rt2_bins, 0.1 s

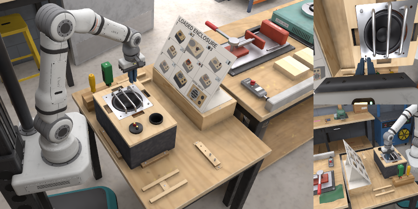R 405 240 217, 0 0 -100, -94 -35 0, 8. Base. Camera 249 -859 1143, 17 69 -70, 98 -22 2

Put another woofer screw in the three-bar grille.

0 128 128 124 128 128 128 255 128 128 128
